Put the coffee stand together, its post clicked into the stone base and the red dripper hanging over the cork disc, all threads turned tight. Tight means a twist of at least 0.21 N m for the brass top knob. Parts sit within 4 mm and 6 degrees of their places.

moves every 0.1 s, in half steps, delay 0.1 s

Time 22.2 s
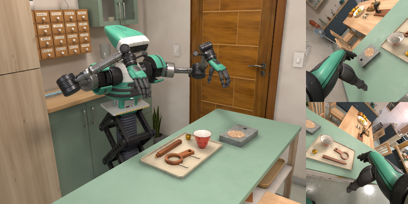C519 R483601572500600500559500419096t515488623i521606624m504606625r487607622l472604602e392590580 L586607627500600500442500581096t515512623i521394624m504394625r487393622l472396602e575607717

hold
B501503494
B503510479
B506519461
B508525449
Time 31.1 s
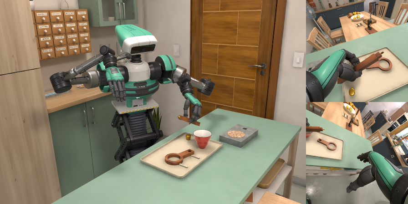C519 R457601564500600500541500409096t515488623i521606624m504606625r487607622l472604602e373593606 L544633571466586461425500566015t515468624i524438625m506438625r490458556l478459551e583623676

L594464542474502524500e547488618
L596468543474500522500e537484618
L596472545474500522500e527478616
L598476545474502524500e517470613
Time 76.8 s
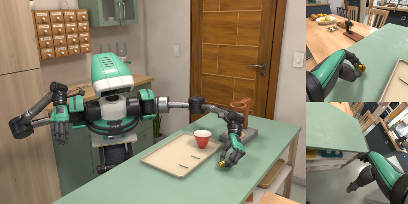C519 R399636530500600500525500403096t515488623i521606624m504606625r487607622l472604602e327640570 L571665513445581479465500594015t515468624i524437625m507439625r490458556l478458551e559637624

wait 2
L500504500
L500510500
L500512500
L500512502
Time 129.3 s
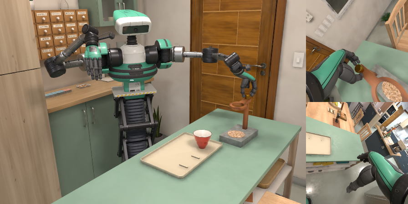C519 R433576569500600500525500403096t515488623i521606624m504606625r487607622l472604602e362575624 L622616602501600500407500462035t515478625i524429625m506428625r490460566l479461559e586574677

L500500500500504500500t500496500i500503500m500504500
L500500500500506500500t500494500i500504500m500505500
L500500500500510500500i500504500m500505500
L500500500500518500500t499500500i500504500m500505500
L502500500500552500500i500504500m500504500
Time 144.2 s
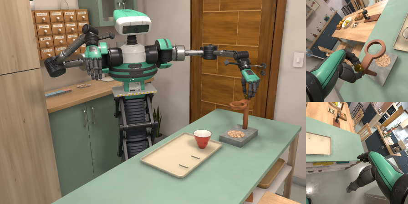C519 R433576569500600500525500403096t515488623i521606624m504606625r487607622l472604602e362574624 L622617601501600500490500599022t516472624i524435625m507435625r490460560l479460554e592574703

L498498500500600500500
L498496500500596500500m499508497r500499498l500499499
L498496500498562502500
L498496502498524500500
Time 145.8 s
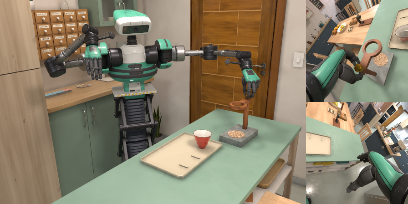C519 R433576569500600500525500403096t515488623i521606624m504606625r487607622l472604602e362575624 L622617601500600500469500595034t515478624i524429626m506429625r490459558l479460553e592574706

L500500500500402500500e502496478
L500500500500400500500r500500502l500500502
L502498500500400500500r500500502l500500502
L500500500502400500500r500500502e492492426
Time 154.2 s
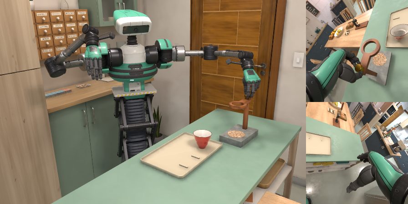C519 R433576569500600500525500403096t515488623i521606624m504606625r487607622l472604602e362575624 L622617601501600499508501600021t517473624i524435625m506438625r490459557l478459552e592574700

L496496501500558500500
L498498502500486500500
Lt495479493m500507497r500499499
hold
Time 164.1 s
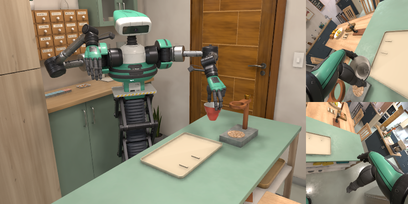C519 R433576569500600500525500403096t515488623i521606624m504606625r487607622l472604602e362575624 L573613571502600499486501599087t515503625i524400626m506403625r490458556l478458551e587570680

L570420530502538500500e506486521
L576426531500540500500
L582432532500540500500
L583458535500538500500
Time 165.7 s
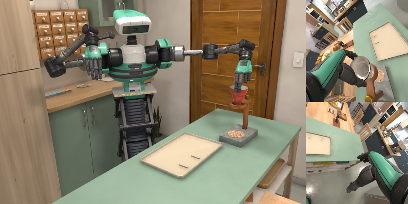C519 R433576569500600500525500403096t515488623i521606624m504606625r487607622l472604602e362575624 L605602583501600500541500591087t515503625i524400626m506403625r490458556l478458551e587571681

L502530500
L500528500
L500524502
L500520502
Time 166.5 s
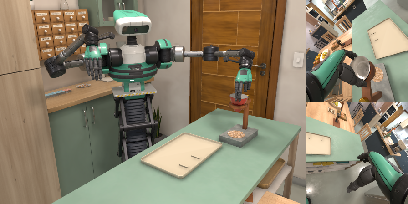C519 R433576569500600500525500403096t515488623i521606624m504606625r487607622l472604602e362575624 L605612583501600500541500591087t515503625i524400626m506403625r490458556l478458551e588573682

L502508498
hold
L500502500
hold
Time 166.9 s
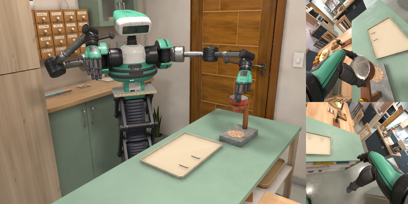C519 R433576569500600500525500403096t515488623i521606624m504606625r487607622l472604602e362575624 L605614583501600500541500591087t516503625i524400626m506403625r490458556l478458551e588573682

hold
Lt499488501i499505501m500508500
L502498500t500496500i500502500m500503500
L502496500t500501500i500499500m500499500
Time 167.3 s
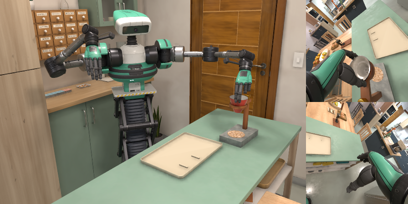C519 R433576569500600500525500403096t515488623i521606624m504606625r487607622l472604602e362575624 L605614583501600500541500591088t516504625i524400626m506403625r490458556l478458551e588573682

Lt500501500i500498500
L500496500t500501500m500498500
Lt500502500i500498499m500497500
L498496502t500503500m500496500
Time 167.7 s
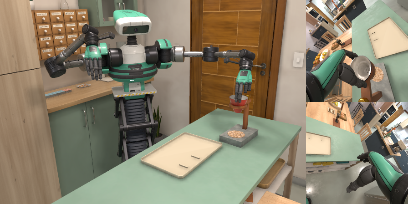C519 R433576569500600500525500403096t515488623i521606624m504606625r487607622l472604602e362575624 L605613583501600500541500591092t516506624i524398626m506400625r490458556l478458551e588573682

L498494502
L499482504i500496499m500499500
L498468510
L493450527i500496499m500498500r500501502l500501501
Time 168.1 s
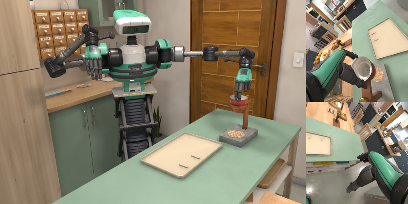C519 R433576569500600500525500403096t515488623i521606624m504606625r487607622l472604602e362575624 L605609584501600500541500591096t516508624i524397625m506398625r490458556l478458551e588572683

L490440545500500502500t500501500i500499500r500501504l500502504
L486444560t499502499l501503504
L485454564r500501506l501501505
L489468553
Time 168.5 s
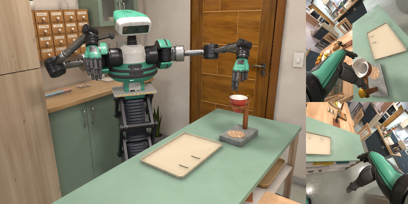C519 R433576569500600500525500403096t515488623i521606624m504606625r487607622l472604602e362575624 L602598595501600499541500591096t515510623i524397625m506396625r490459561l479461555e591571694

L492478535r500501504l500500503
L495488517
Lr500500502l500500502
hold
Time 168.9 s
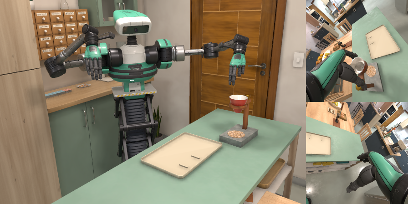C519 R433576569500600500525500403096t515488623i521606624m504606625r487607622l472604602e362575624 L601595600501600499541500591096t515510623i524398625m506396625r490460565l478461558e591570698

hold
hold
hold
hold
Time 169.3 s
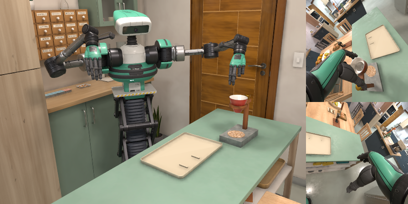C519 R433576569500600500525500403096t515488623i521606624m504606625r487607622l472604602e362575624 L601595600500600500541500591096t515510623i524398625m506396625r490460566l478461559e591570698

hold
hold
hold
hold
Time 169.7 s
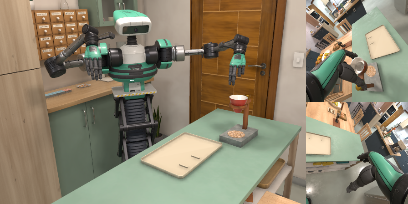C519 R433576569500600500525500403096t515488623i521606624m504606625r487607622l472604602e362575624 L601595600500600500541500591096t515510623i524398625m506396625r490460566l478461559e591570698

done
